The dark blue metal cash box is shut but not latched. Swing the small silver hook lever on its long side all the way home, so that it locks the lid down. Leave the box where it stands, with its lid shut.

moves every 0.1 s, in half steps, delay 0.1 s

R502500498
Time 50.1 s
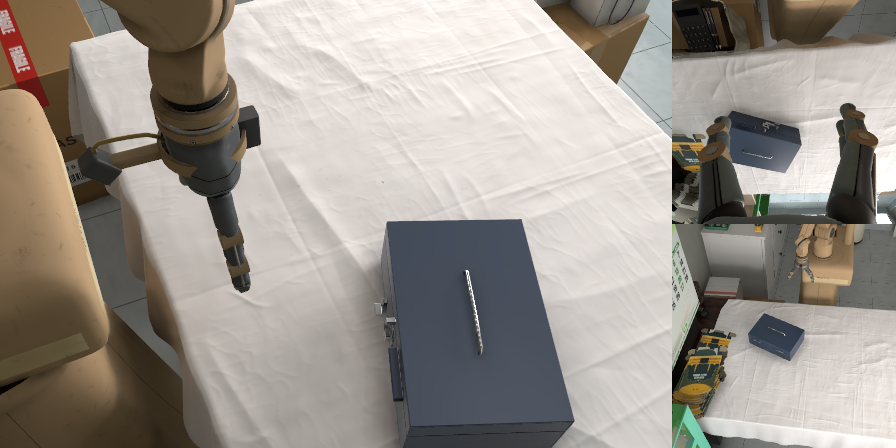C554 R479621343500600500460500591106t500437622i510562623m490562623e435534341

R512514502496504497500t500506500i500494500m500494500
R527536508491510495500t500512500i500489500m500489500
R541558512483514492500t500511500i500489500m500489500
R550570515479518489500t500509499i500490499m500490499
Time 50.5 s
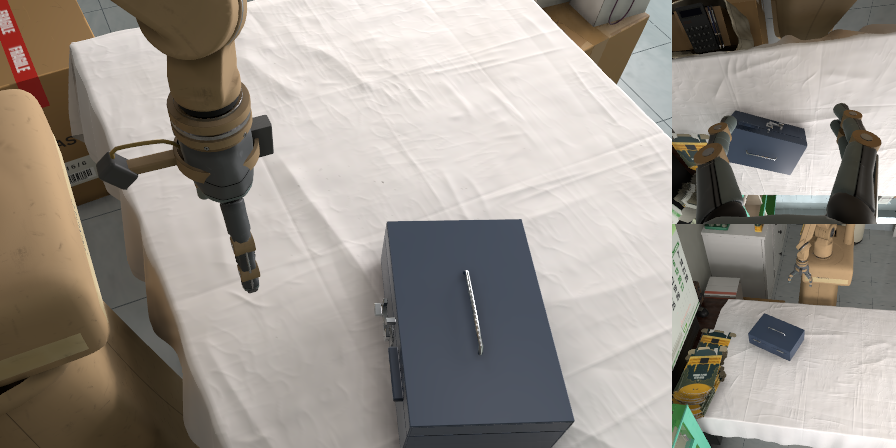C554 R484628344503600492466508594091t500447623i510552624m490552624e442538344

R556576518478520487500t500507499i500490499m500490499
R556580518478520485500t500506500i500490500m500490500
R556580518478520485500t500506500i500495500m500495500
R554578515480520485500t500506500i500496500m500496500
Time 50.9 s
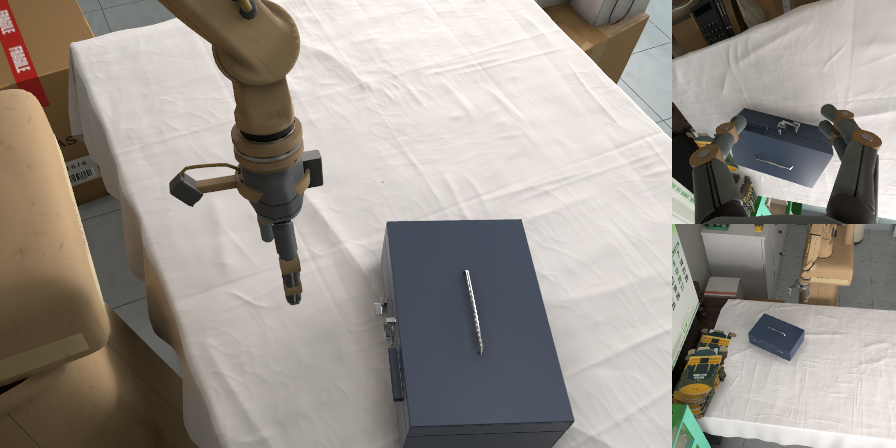C554 R494643347509597477479525595074t500454622i510542623m490542623e453547350

R553572513480518485500t500500501i500496500m500496500
R547564512482516487500t500510501i500487500m500487500
R541554512485514490500t500501500i500499500m500499500
R535544509487512490500t500505499i500498500m500498500
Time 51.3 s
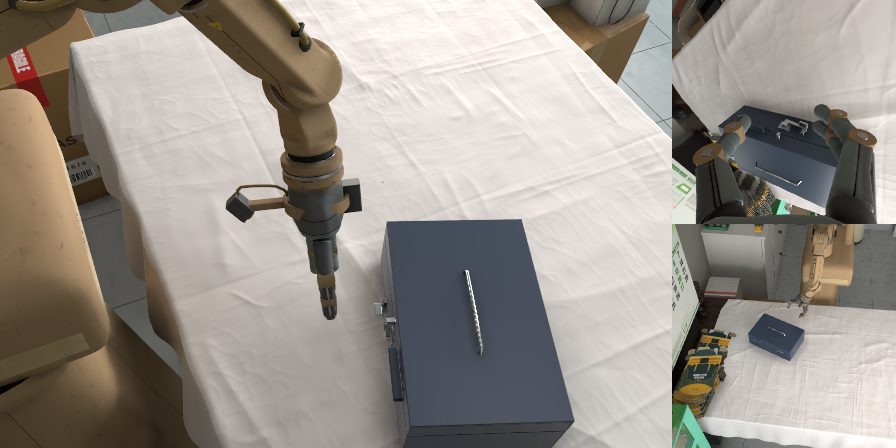C554 R506660350512591460496541591058t500461623i510534623m490534623e464569360

R526534505491508493500t500499499i500505500m500505500
R518526504495506493500
R512514502497504496500
R506506501t500499500
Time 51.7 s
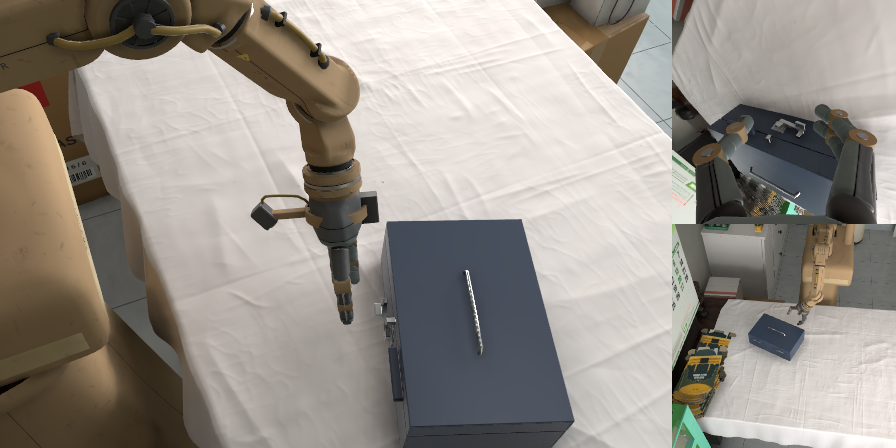C554 R510665351514588454503546589063t500460622i510538623m490538623e466579363

hold
R502500498
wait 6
R501500496
hold
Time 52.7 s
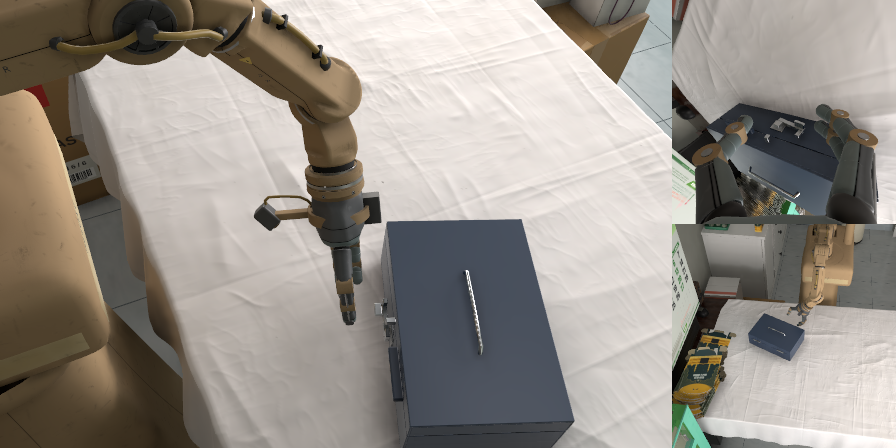C554 R510665352514588454503546589064t500460622i510539623m490539623e466579363

hold
R504504499
R513518494
R522532487
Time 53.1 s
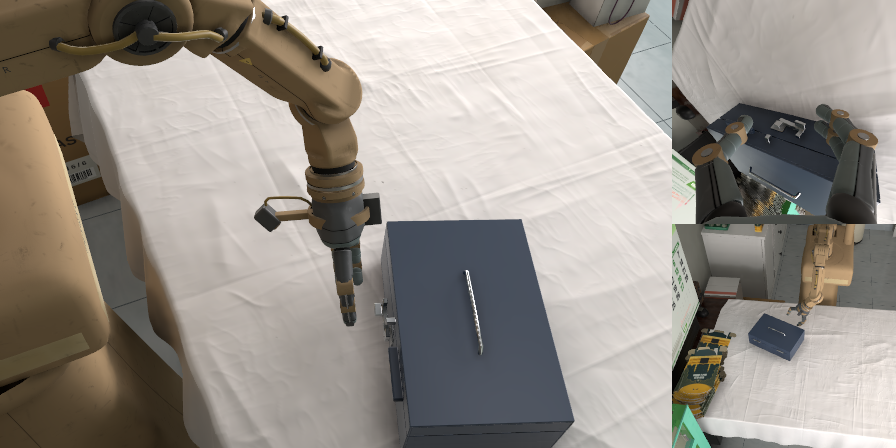C554 R510666351514588454503546589064t500460622i510539623m490539623e466580362

R524532483
R522526483
R519518482
R512510483
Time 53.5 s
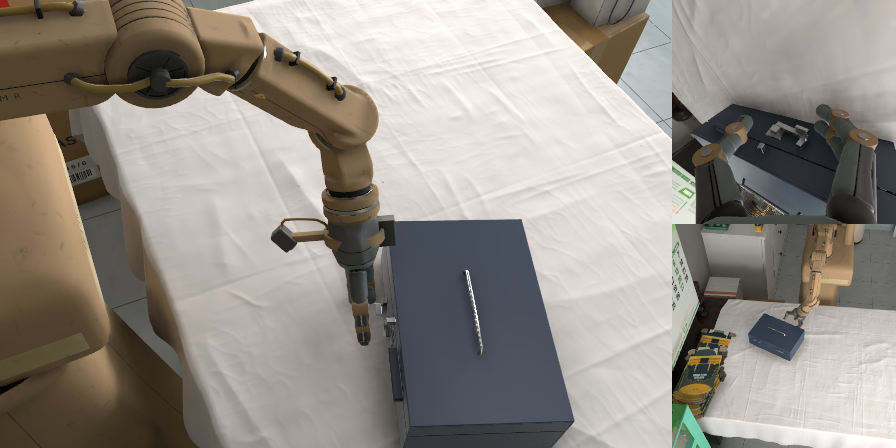C554 R515672348514588454503546589064t500460622i510539623m490539623e468590360

R508496487
R505484493
R503474494
R501470492
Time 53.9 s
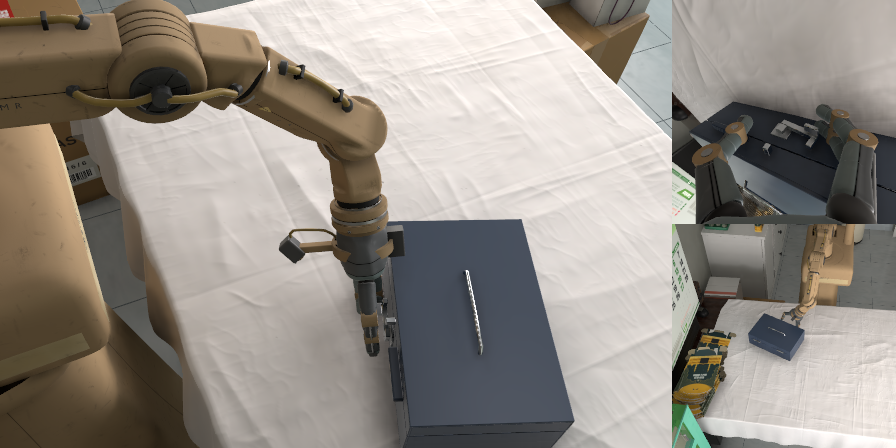C554 R517671346514588454503546589065t500460622i510539623m490539623e468588358

R500470488
R500472484
R500474482
R500478482
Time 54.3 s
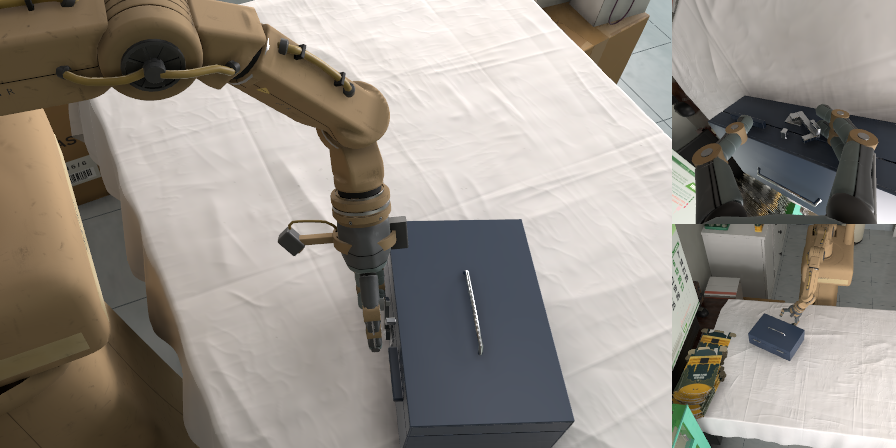C554 R517664343514588454503546589065t500460622i510539623m490540623e468581357

R500484482m500498500
R502488484
R502494488
R501498492m500497500
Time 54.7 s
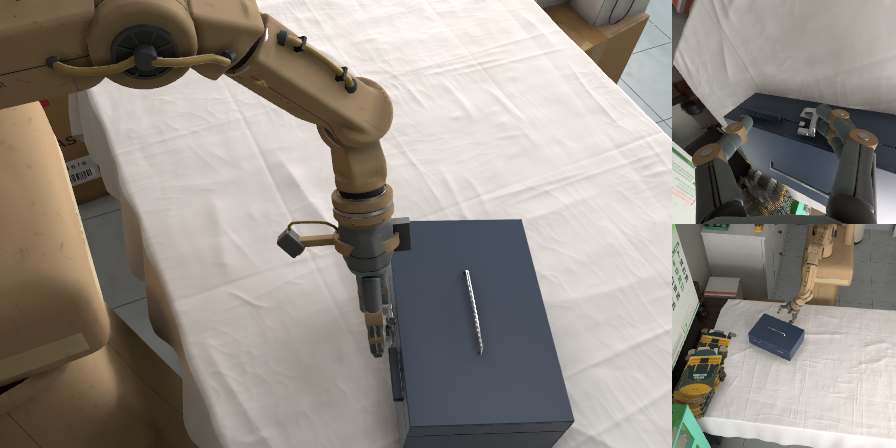C554 R517661340514588454503546589065t500460622i510539623m490540623e468579355

hold
hold
R497498504t500497500i500504500m500501500
R495492509t500491500i500509500m500507500
